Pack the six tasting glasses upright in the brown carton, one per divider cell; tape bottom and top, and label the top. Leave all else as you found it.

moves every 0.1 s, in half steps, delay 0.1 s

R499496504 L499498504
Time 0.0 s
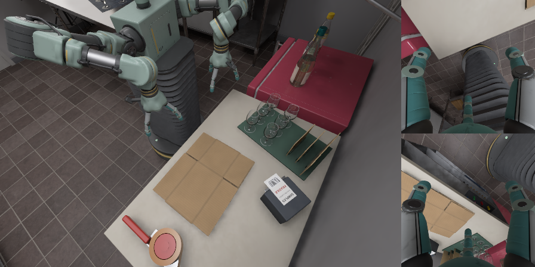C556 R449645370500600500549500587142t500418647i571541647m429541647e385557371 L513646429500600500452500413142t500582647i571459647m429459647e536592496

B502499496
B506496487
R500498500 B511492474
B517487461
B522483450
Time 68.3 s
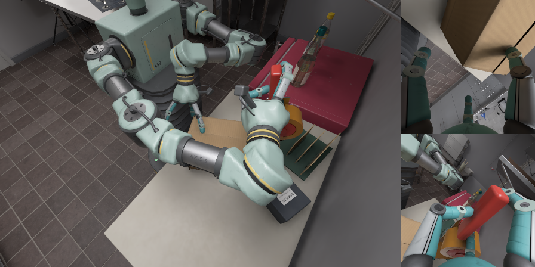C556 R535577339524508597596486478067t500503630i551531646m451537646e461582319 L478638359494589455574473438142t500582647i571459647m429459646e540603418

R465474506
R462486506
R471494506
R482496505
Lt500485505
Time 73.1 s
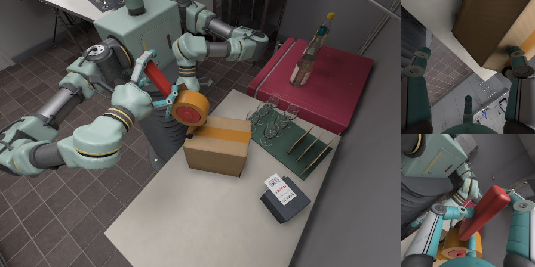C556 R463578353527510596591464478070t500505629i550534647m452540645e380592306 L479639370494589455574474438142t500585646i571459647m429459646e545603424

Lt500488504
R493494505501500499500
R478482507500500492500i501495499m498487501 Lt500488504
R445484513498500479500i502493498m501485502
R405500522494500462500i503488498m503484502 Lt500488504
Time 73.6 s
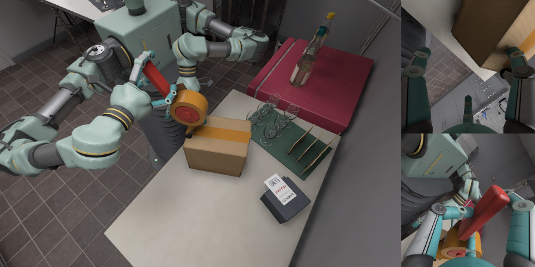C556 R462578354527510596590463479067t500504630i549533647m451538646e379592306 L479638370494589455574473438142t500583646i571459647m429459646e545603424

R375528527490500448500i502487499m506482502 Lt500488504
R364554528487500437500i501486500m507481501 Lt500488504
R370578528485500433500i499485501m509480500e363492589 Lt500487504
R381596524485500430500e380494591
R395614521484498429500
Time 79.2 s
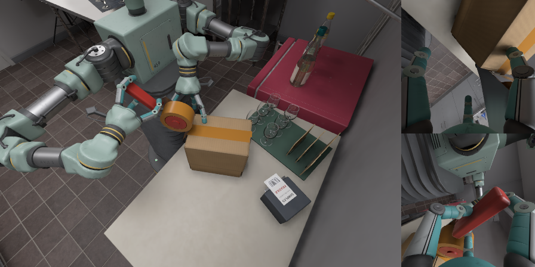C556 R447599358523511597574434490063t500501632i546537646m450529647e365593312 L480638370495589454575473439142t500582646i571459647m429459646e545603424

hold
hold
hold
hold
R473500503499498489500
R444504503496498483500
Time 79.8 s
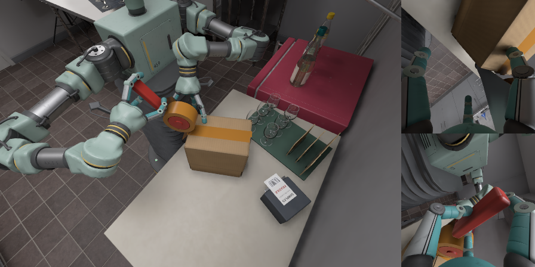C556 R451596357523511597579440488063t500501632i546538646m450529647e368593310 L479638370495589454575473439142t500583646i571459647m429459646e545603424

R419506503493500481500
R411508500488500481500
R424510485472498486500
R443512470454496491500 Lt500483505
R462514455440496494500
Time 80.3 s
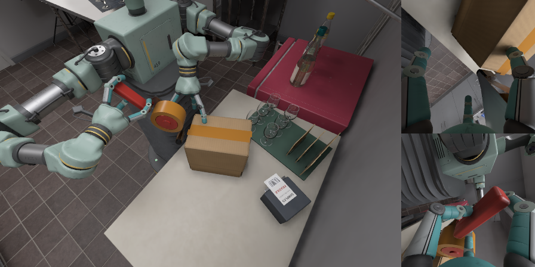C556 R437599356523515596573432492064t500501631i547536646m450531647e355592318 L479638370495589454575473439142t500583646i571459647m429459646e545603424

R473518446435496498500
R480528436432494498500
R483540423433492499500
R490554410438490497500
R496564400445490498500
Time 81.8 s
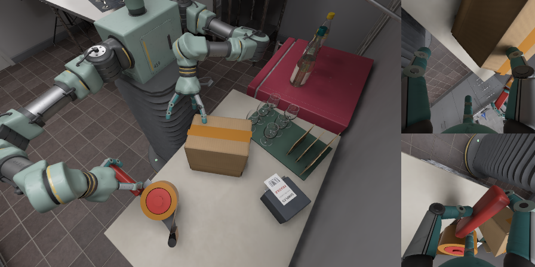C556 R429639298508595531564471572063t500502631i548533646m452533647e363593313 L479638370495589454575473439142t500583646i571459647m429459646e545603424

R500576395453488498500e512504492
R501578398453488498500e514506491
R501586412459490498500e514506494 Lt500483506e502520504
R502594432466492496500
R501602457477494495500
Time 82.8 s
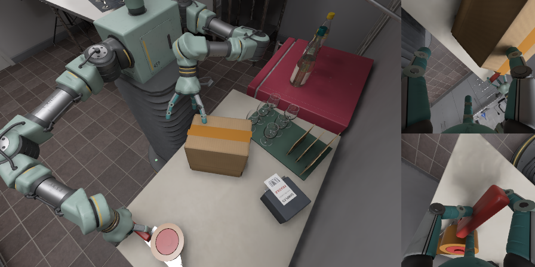C556 R429676269505599491554504584063t500502631i549531646m453534647e368597311 L479638370495589454575473439142t500582647i571459647m429459646e545602424

hold
hold
R499510501502506489500
R499526501505512483500 Lt500485504
R497532500507514480500
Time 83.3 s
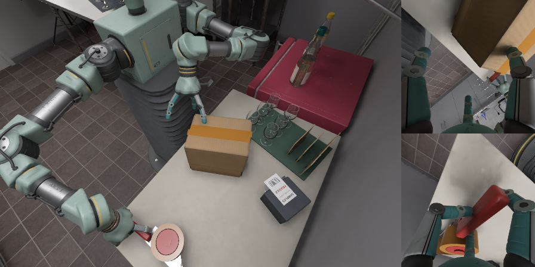C556 R429677270507599492556503583063t500502631i549531646m453534647e368598311 L479638370495589454575473439142t500583647i571459647m429459646e545603424

R499528501508510485500
R499518501510506492500
R502510504510500498500
R501504501
R500500503
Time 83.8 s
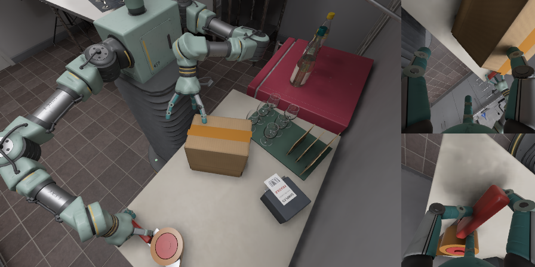C556 R429682269513599498560494579063t500502631i549532646m453534647e368599311 L479638370495589455575473439142t500583646i571459647m429459646e545603424

Lt500484505
hold
hold
Ri501497501m496493500
Rt500490499i503501500m496500500
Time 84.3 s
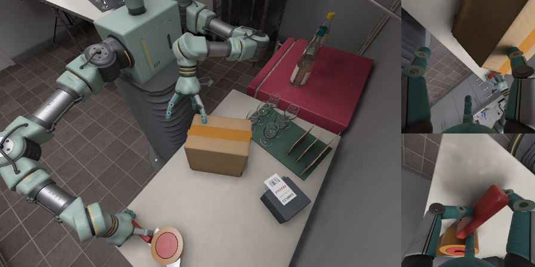C556 R429683270514599498560493580064t500502631i549532646m453535647e368599311 L479638370494589455575473439142t500583646i571459647m429459646e545603424

Rt500487503i506500500m493498500
Rt500487504i507498500m492495500
R500498503502502504500t500483507i503499500m494495500
Rt500483506i499500500m498496500 Lt500483505
Rt500484505i497500500m503499501
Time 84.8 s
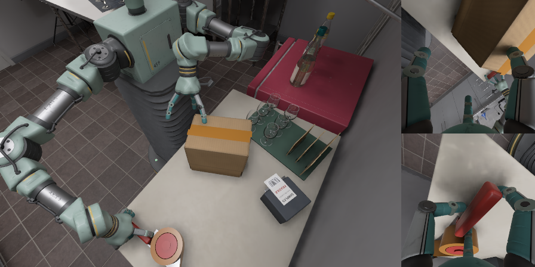C556 R429683270513599499560493580079t500484636i555531646m445531647e369599310 L479638370494589455575473439142t500583646i571459647m429459646e545603424

R501498501501500501500m508502500
Rt500496501i498500500m511505500
Rt500495503i499500500m503502500
R500498503t500492505m497499500
Rt500490506i501499500m494497500
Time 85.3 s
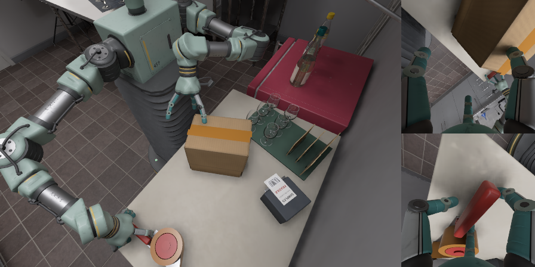C556 R429683270512599500560493579084t500470641i552532646m453534647e370600310 L479638370495589455575473439142t500583646i571459647m429459646e545603424

Rt500492504
Rt500495502
Rt500497501m498499499
R500492503m499499500 L499510507
R502470504 L501494511
R505440507500498500500 L504476517509502508500t500483505
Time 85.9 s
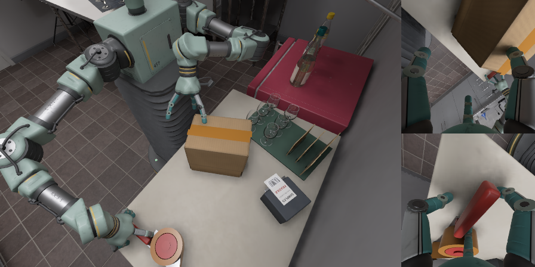C556 R429683270512599500560493579093t500460646i553531646m447531647e370600310 L479638370495589455575473439142t500583646i571459647m429459646e545603424

R509406511501492499500 L515468522504512504500e520498523
R512388514503486497500e487478502 L527470527499520499500
R508410512503486497500e494482500 L525480523497518497500t500495501
Lt500509497
Lt500514496
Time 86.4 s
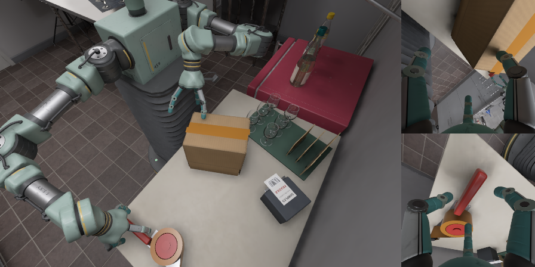C556 R431667271513599501556492583093t500459646i553531646m447531647e367596311 L483634373491589456570474433138t500567651i571459647m429459646e548601429

R499496501500500500500 L499498501500502500500t500513496
L499498501
R500496503
hold
hold
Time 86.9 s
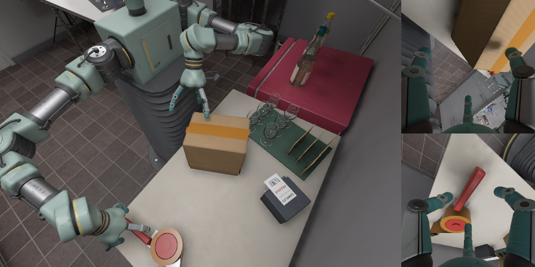C556 R431665271513599502555491583093t500459646i553531646m447531647e367595311 L483633373490589456568474432142t500581647i571459647m429459646e549601430

hold
R499496504
hold
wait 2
R528486520507458493500t500485500i495497500m505497499 L517506508496512496500t500495500i496502500m504502500
R556474537513418485500t500477500i502501500m498501499 L535512515490526491500t500487500i490506500m511506500
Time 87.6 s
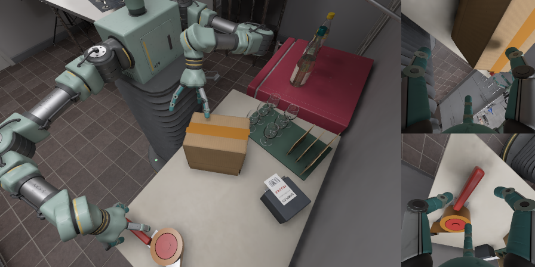C556 R431665271513599502555491583093t500459646i553531646m447531647e366595311 L484633374490589456568474432142t500582647i571459647m429459646e549601430

R582468550520384478500t500474500i510506500m489506500 L550518519487536488500m511506500
R591466555521374473500t500471500i519511500m481511500 L556520521485538487500t500490500i491505499m510505500
R592470556520372466500t500480500i516509500m484509500 L556520521484540485500t500494500i491505499m510506500
R589470556518374457500t500490500 L553520521484540485500t500495500i491505500m509505500
R588472558516378447500t500496499i503502500m497502500 L552520520484540485500t500496500i496502500m504502500
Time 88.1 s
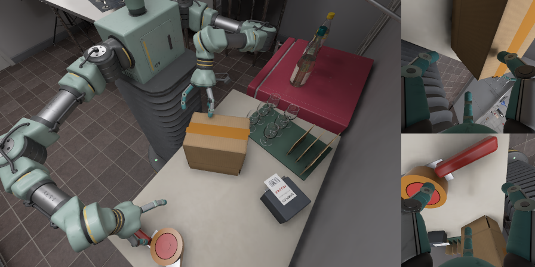C556 R446659281517595526484477596141t500421647i568539647m432539647e378596306 L493637376487586451549463421116t500566647i557467647m443467647e556605443

R588472558517380440500 L552520520484538485500t500494500i496502500m503502500
R588472558517384434500t500499500e594506483 L553522521484538488500t500502500i496502500m505503500
R589472556516388428500 L556522521485538487500t500492501i483510500m517510500
R589472556515394421500 L558530520485540487500t500479500i470517496m529517496
R591472558514398413500 L556540518485538487500t500475499i472516494m528516494
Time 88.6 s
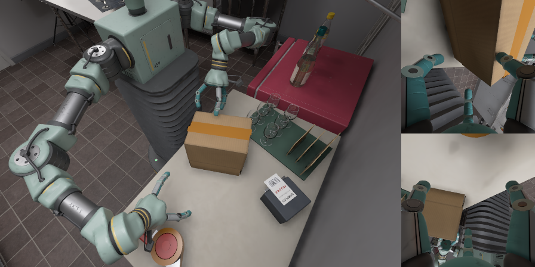C556 R465654293521581554411493545142t500418647i571541647m429541647e396598302 L504641380480581445520449416100t500565647i548472647m453473647e561610462

R591474558514402407500 L549570512491534489500t500494500i512493500m487493500
R586476554514410410500 L543598506497524492500
R566484538511436434500 L531596501506514497500t500492501
Lt500477504m490494500
Lt500462508
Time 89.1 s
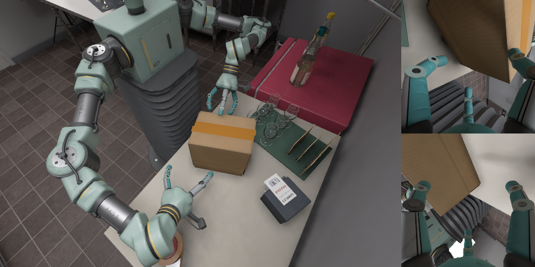C556 R482648304521562576414548484142t500418647i571541647m429541647e416602302 L512649381474574438493435424114t500587639i547473647m453473647e561617477

Lt500453508
Lt500446507
R503498500500500500500 Lt500439506
Lt500436504
Lt500436503
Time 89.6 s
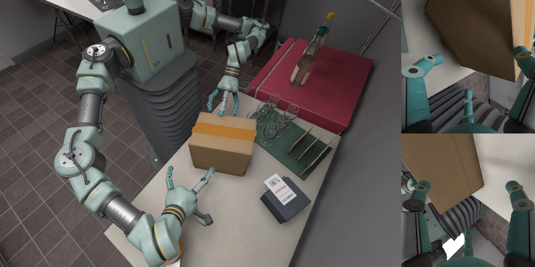C556 R484648305520560577418554480142t500418647i571541647m429541647e418602302 L512650380473572436491432427120t500589639i550471647m450471647e561619479

Lt500437503
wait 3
Lt500440503
hold
hold
R531492520505478464500 L504586498
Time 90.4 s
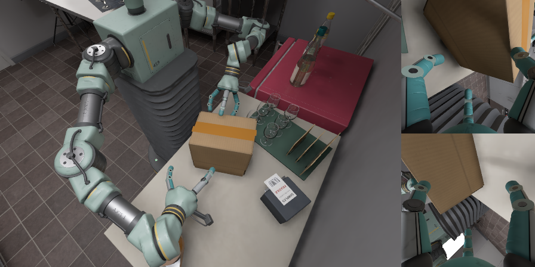C556 R484648305520560577418554480142t500418647i571541647m429541647e418602302 L512649380473572436491432428118t500586640i550471647m450471647e561619479

R560484538509456427500 L504620493
R582482550514442402500 L504624496
R501502496499504507500 L506502500500500500500t500436506i503498500m497498500
L507480501
Lt500490499
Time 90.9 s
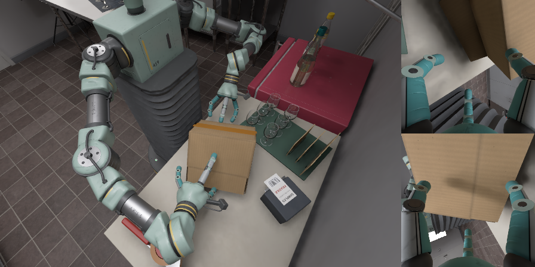C556 R493646311522548585449580468142t500418647i571541647m429541647e427606304 L513660380473572436493432427096t500551647i550471647m449471647e558626481

R466496493 Lt500522502
L487488505t500527502
L496496504t500520501
Lt500507500i498501500m502501500
R510492498500494492500 L504508498503498503500
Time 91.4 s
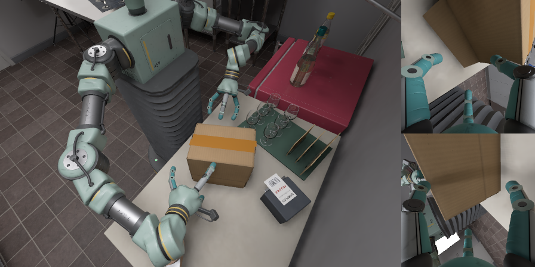C556 R486647307522556580428564475142t500418647i571541647m429541647e419603303 L512652378473569433490429430103t500557647i553469647m447470647e560622480

R515484492499486480500 L503514494509496502500
R519480491498480469500 L498520493511496502500i499501500
R521484498497478465500 L497522492514494502500
R524490506498478463500 L497524492513494504500
R526496513498478463500 L500524492513494504500
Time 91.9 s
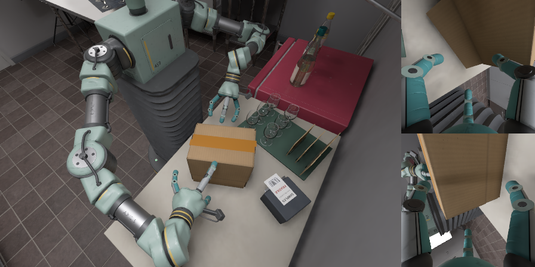C556 R490645305522553582440573468142t500418647i571541647m429541647e424603303 L513655377473573437493433426101t500558647i551471647m449471647e559623477

R528500517498478463500 L500522492511496502500
R529500518497478465500 L499520489510496501500
R528500520497478465500 L498520487508496500500
R526500519497478465500 L496520486507498501500
R526502519498478463500 L498518487
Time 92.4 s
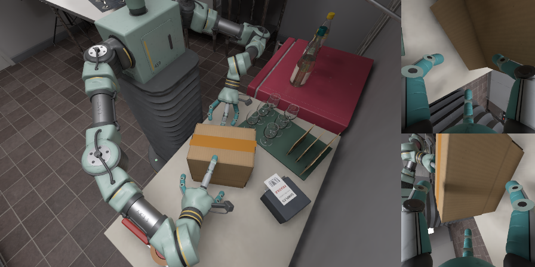C556 R496644307522549584467585459142t500418647i571541647m429541647e432604305 L513660374474577442496439421101t500558647i551471647m449471647e559623471

R526502519498478463500 L495516487
R524508524497480468500 L496514486
R521516530497484473500 L496514486
R513514528498488485500 L498508490
R507508519500494492500 L497504494
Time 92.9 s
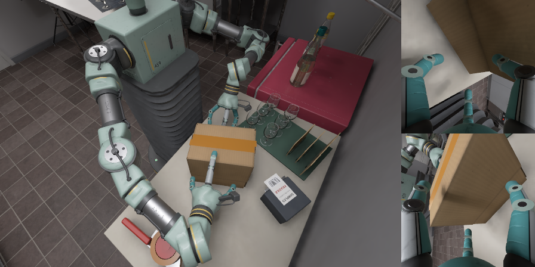C556 R502646310520546587495589454142t500418647i571541647m429541647e440606308 L513664371474578444497441419101t500558647i551471647m449471647e558625467

L497500500
hold
hold
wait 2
R496498507
R493498510
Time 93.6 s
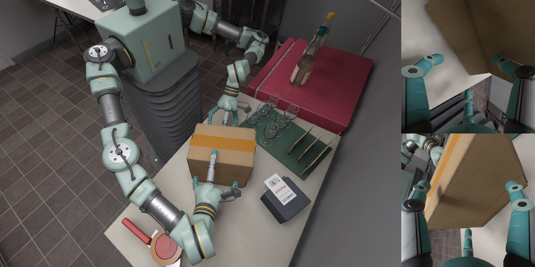C556 R503648312520545587500589454142t500418647i571541647m429541647e441607309 L512665370474578444497441419101t500558647i551471647m449471647e557626467

hold
hold
hold
hold
R502500518 L499502499500498500500
R507504528500498500500 L500508494
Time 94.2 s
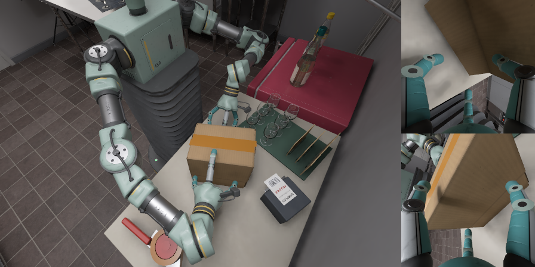C556 R503648312520545587500589454142t500418647i571541647m429541647e439608308 L512665370474578444497441419101t500558647i551471647m449471647e557626467

R507506534 L498510490
R504504531 L498508487
R501500525 L498504487
R499498518 L497498492
R499488513 L498490496
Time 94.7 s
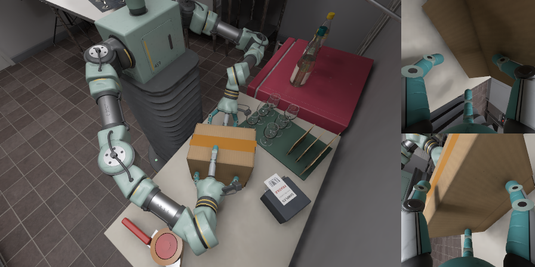C556 R504649317519545587500589454142t500418647i571541647m429541647e437609308 L512667368475579443498441419101t500558647i551471647m449471647e556627465

R498480511500502503500 L497482500
R484470512502508513500i500499500 L493472502499508499500
R471464514507514525500 L487464505499514499500
R464460513513518539500m500498501 L483456506500518500500t500505499
R468458511519518547500i500498501 L483454506500518500500
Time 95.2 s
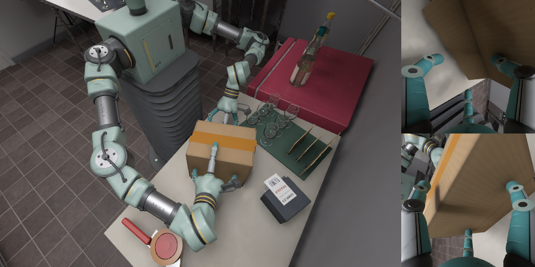C556 R502646318519545587493589455142t500418647i571542646m429542646e432608306 L511664367473578444495441419099t500555647i551471647m449471647e557625463

R479458508528518552500i499497501m500497501 L486454506500516500500t500506499
R486462506534518555500 L490454508500514500500t500506500
R492468503541520559500i499496501 L493456507500512500500
R493476502547522561500m500497500 L495460509500512500500t500507500
R494490500554526562500i498497501 L495470509500510500500
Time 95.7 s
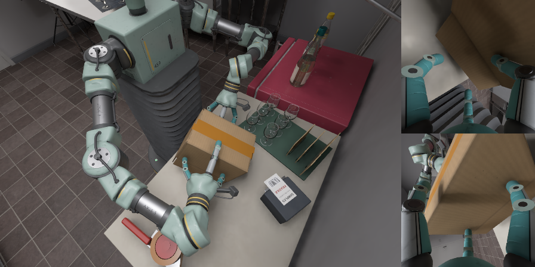C556 R498638318517534592455586476142t500418647i572542646m429542647e431606305 L509655369467579448486441420100t500556646i551471647m449471647e559619462

R496502499557532562500 L498480509500508500500t500507500
R496514499560540565500 L498488509500508500500
R494520497561546566500i497497502 L500492508t500507500
R490526499559552569500i496497502e405550495 L500496508499504499500t500507500
R490528499557556571500m499499500e384536494 L500498508499504499500t500508500
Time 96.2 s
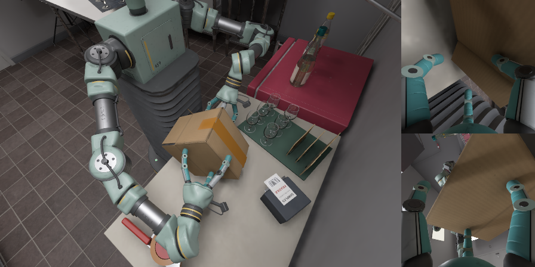C556 R497638317530507595421557521142t500418647i573541646m429540647e428615306 L508652371464579450481441421100t500557646i551471647m449471647e560616463

R489526501552562574500m499500499e365510491 L503500508
R487526502548564578500i495497502 L505502510500502500500
R486522506538564583500 L506504508t500509500
R486520509533562586500i493498503m499501500 L506504508t500509500
R488516511524556584500 L506506508500500500500t500510500
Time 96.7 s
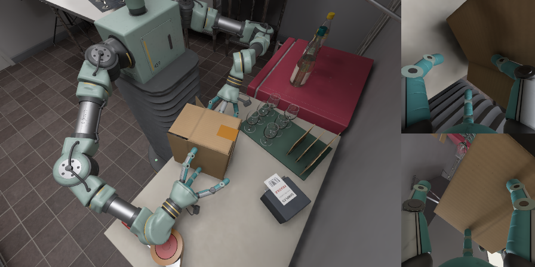C556 R495645315565503576424498565142t500418647i574540646m429540646e400616305 L510652372463578450480441422100t500556647i551471647m449471647e560616465

R492512512518550584500i492500503 L506506508500498500500t500510499
R496508513513542584500i491500503 L506508508t500511499
R502506513510536584500i491501503m501502501 L506510505500496500500
R508510512508526580500i491502503 L506516505501496499500
R511516512507520576500 L503524506501496499500t500511499
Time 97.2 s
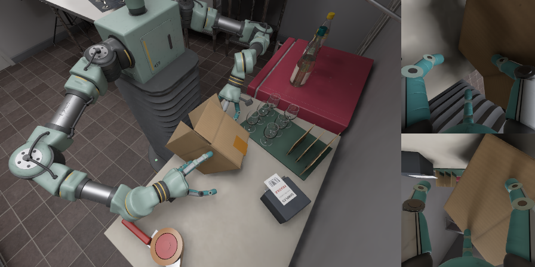C556 R493649315574540554465454582142t500418647i573537647m427540646e386602305 L512654374464578449482440422100t500557647i551471647m449471647e560618469

R510514509504512555500i492504502m502502500 L502520504
R507508507502508531500m503502500 L499512501t500512499
Ri492505501m503503499
R502500507i492506501 Lt500512499
Ri493508500 Lt500512499
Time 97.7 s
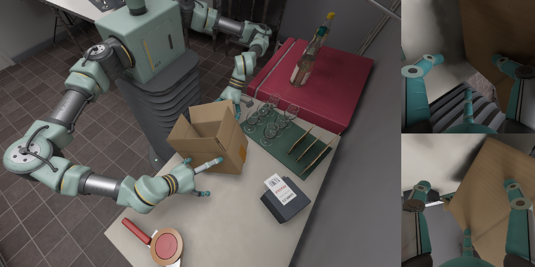C556 R494652315560562550491443582142t500418647i571536648m429539647e392594303 L513658375465578449483441421100t500557647i551471647m449471647e560620470

Ri493509500m502504500
Ri494509500m501504500
Ri495508500
Ri495508500 Lt500513499
Ri496507500
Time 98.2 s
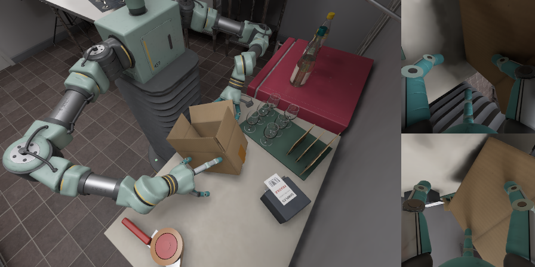C556 R493652315560562550491443582142t500418647i569540647m430541647e392594303 L513658375465578449483441421100t500557647i551471647m449471647e560620470

R505498510500502503500
R509508511502502518500i496506500m499504499e539484492 L496508499499498499500
R516522512506500538500i496506500e577476492 L500522500
R522536512510498552500i497506500e607474492 L503538503500494500500
R526548510511496556500m498504499 L506550503500494500500
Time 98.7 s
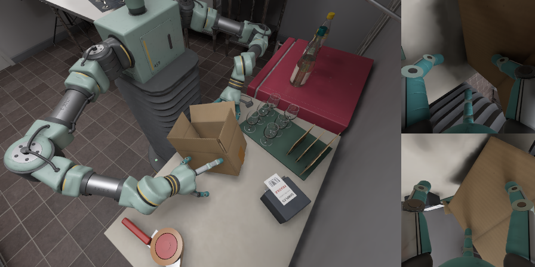C556 R494654315555566551496441581142t500418647i569542647m430541647e396593302 L513659376466578448484441421100t500557647i551471647m449471647e560621471

R529556507511494553500i498505499 L504556501500492500500
R529560507511492548500 L503558500501494499500
R522550509507494534500i498502499 L499550499501496499500
R513536509i499502500m498506498 L497534497
R505520513i500503500 L494522497
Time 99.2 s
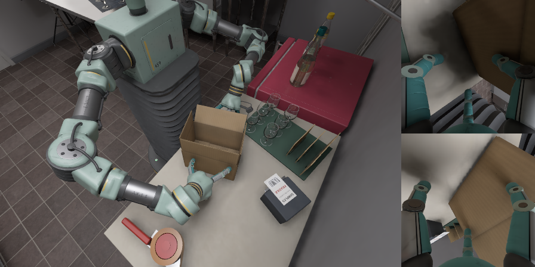C556 R498665315527576560515435575142t500418647i569542647m428540647e420592302 L515670376468578446489440421101t500558646i551471647m449471647e558627474

R504512514
R502506510i501504499m501504499 L497506500t500510499
R502506504i502504499m502503500 L500502506t500509499
R498504493i502504498 L502490515t500508499
R495504482 L504474522t500506500
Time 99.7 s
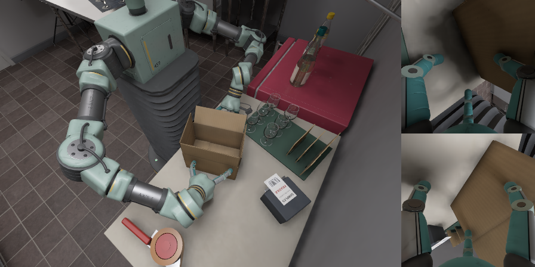C556 R498667314525575561516435574142t500418647i569542647m427543645e423594303 L515673377468577445489440421103t500562646i551471647m449471647e557629476

R493500481i502502499m503500501 L504470522t500503500
R494498486i501498500m501497501 L502478515t500494501
Ri501497501 Lt500491501
hold
Rm500498500
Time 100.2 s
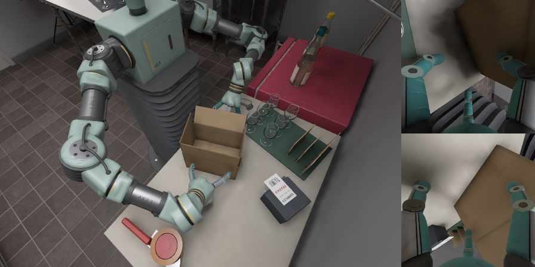C556 R497668311525576560516436575142t500418647i571543646m429543646e423594303 L516669380468578447488441420104t500562646i551471647m449471647e558626477

Rm500499500
Lt500499500
Ri500499500
R500496500
hold
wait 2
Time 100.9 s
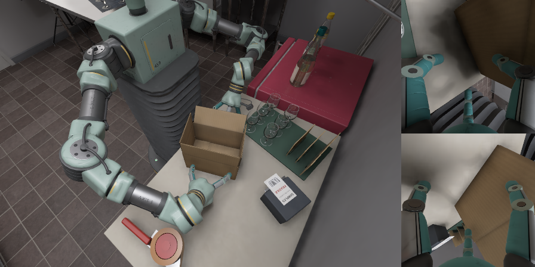C556 R497668311525576560516436575142t500418647i571541647m429541647e424594303 L516669380468578447488441420101t500558647i551471647m449471647e558626477

hold
R499452501t500507500i494497500m506496500 L505470524t500494500i494503500m505503500e509476519
R497408500t500512500i489494500m510494500 L511440545t500489500i490506500m510506500
R499370499t500511500m510494500 L516414557t500490500i490506500m510506500
R497360503t500509499i491495499m509495499 L513402557t500493500i490506500m510506500
R499358501t500506500i491495500m510495500 L511396545t500495500i490506500m510506500
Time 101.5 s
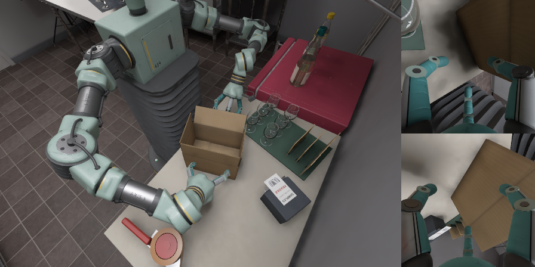C556 R497654310525576560516436575124t500430647i561535647m439535647e421588302 L518660386469578446488441420080t500548647i542476647m458476647e560621482

R499362501499500501500t500505500i491495500m510494500 L509392532500500500500t500489500i490506500m511506500
R498378511489500506500t500506500i490494500m511494500e499424513 L505390521t500488500i490506500m511506500
R498400526478500512500t500507500i490495500m510494500 L501390514501500499500t500488500i495502500m505503500
R499434540467502516500t500508500i490495500m510494500 L493406502508502491500t500495500i495502500m505503500
R502466548461502519500t500508500i491495500m504497500 L484428488513502482500t500499500i499501500m502501500
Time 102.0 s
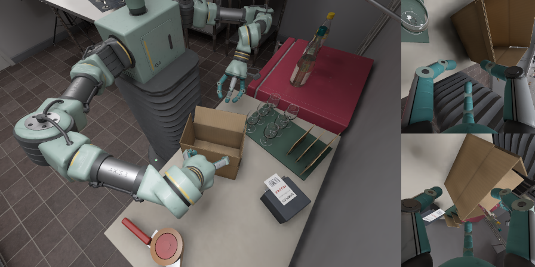C556 R497629312522582554519442580095t500440647i547527647m454526647e418573304 L519638391469579447488441420052t500534647i529483647m471483647e563607487

R503490551458502519500t500508500i496497500m504497500 L477460474520504475500t500495498i492505497m509505497
R503500551457502521500t500508500i497498500m503498500 L473488465523504472500t500497500i498501500m502501500
R501504550457504521500t500508500 L471506460524504470500t500494499i494504498m506504498
R502504548458504519500t500504499i490494498m510494498e545460525 L473512462524504470500t500501501i502499501m498499501
R502502537469502513500t500502500i499499500m501500500e536478517 L480510474i502499501m498499501
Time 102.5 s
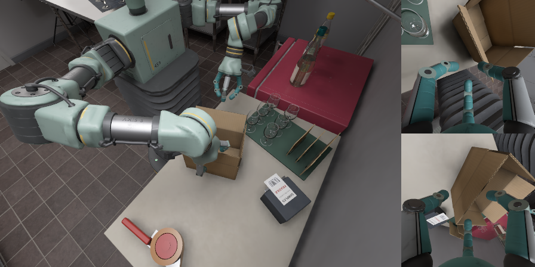C556 R498628321509596527527472592077t500452647i540523647m460523647e422559309 L515633386483590460477457413039t500529646i524486645m477487646e564593469

Rt500507499i493496499m507496499 L488504489508502488500
Rt500502501i504502501m496503501
Lm499499500
Rt500498500
Rm498501500
